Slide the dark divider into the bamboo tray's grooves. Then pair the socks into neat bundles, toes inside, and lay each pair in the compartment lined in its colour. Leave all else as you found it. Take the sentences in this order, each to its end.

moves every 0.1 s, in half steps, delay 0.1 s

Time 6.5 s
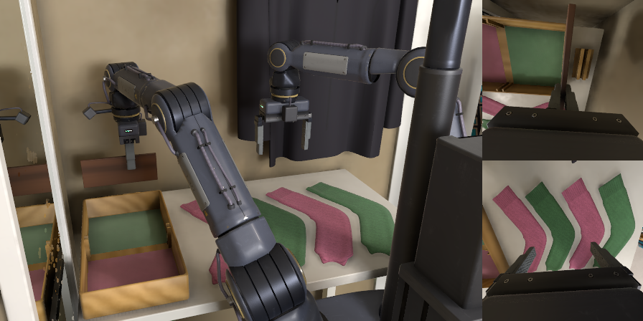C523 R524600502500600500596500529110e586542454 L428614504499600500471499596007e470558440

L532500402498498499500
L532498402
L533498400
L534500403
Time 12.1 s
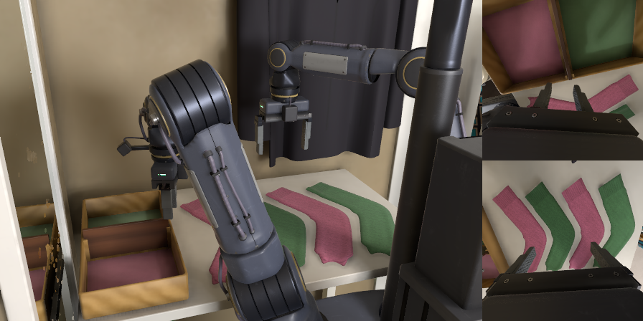C523 R524600502500600500596500529110e586542454 L462622461500600500509500600042e480540389

R509528527508486506500 L630514501500568500500
R509536534512484508500 L628514500500568500500
R512544542515480510460 L630514501498568499500
R513550549517478511462 L627514502499566497500
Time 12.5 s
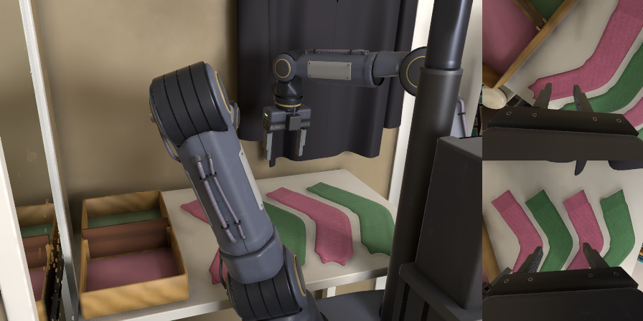C523 R526608509496600507592501539073e588542455 L490626461499600500557500582042e480540388

R514554552517476511500 L627514502501566498500
R514556552518476509500 L627514502501566498500
R513552549517476511500 L628514500498566499500
R512552551517476511500 L630516501498568499500
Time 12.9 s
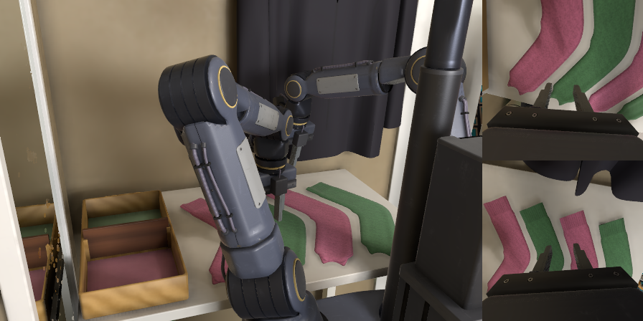C523 R528620520486597517583502555042e592542458 L517629462499600500590500544042e482539397

R510546546515478510500 L625514501501566498500
R508542538514482507500 L623512502501564498500
R508532529511486505500 L603512501501554498500
R507524522509488505500 L580510503499542497500
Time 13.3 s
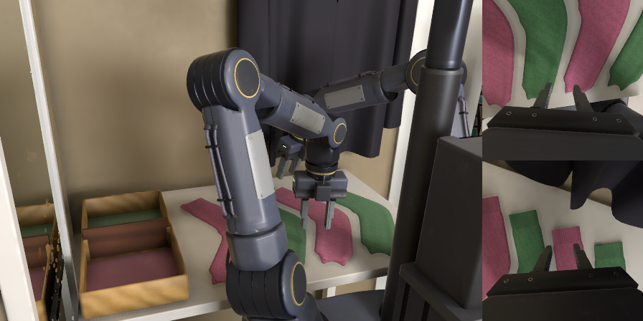C523 R530630530476594525573501568042e595544463 L544632462499600500600501496042e491538413

R503512513 L546504501499524497500
R500504504502498501500 L521500499
hold
L500500500500500500500
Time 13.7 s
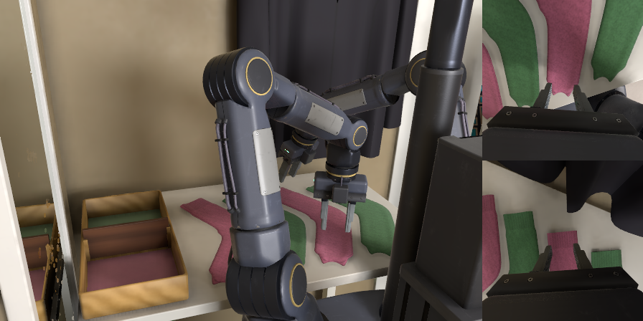C523 R531633532474593526570500571042e596545466 L552633462500600500598500481042e496539420

R501498498 L498500499
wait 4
L498500499
R499498497
hold
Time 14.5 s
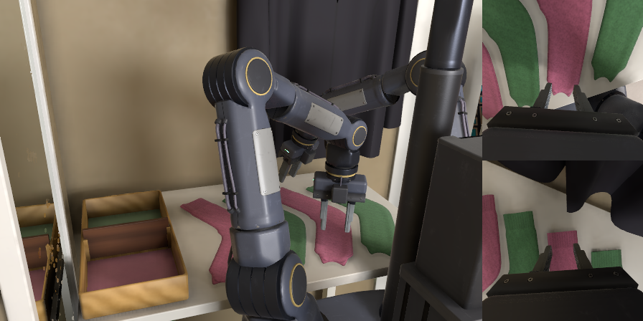C523 R531633532474593526571500571042e596545466 L552633462500600500598500481042e496539420

L501500498
R501498498
R501502498 L501504498
R498520499 L501522498
R497540501 L501540498502498501500
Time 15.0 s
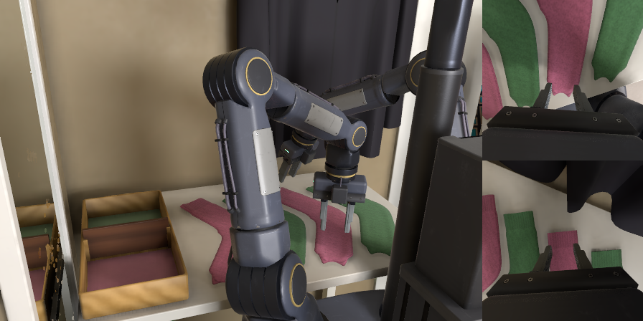C523 R531632532474593526571500571042e596545466 L552633462500600500598500481042e496539420

R497546501 L503548499
R497544501501498503500 L502546496501498498500
R500538500 L501538498501498498500
R501530498500500500460 L500530500500500500460
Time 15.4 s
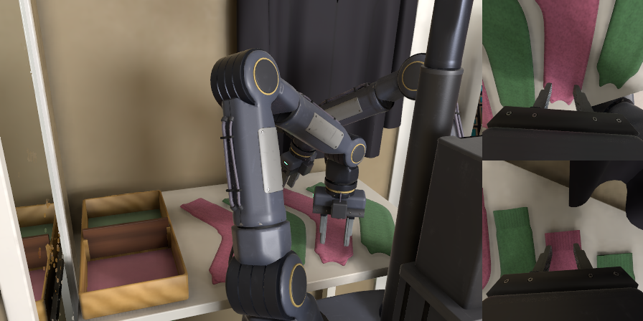C523 R530641533474593526570500571042e593548469 L552642462500600500598500482042e499540425

R501518498500500500460 L501518498500500500460
R500504500500500500490 L501506498500500500490
R501502498500500500490 L501506498500500500490
R499502497500500500490 L499504497500500500490
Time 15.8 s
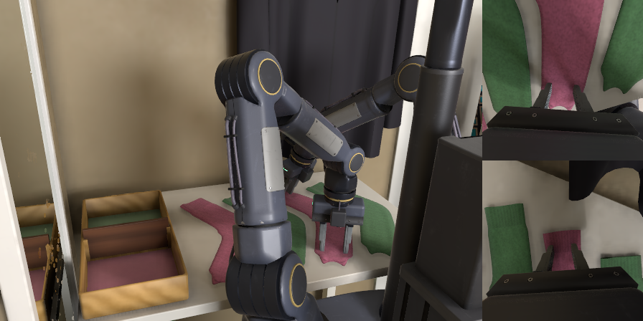C523 R530646533473592526570500571027e592549471 L552647462500600500598500482037e501541427

R501502498500500500494 L497504496500500500490
R501502498500500500490 L498504499500500500493
R501502498498500499490 L499504497499500502491
R501502498498500499495 L499504497499500502495
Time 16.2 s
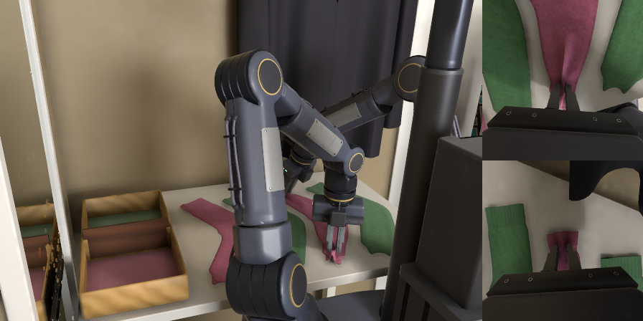C523 R530646533472592527570500571010e592549471 L552647462501600501598500482005e501541427

R501502498500500500494
R501502498501500498493
hold
R501502498500500500495
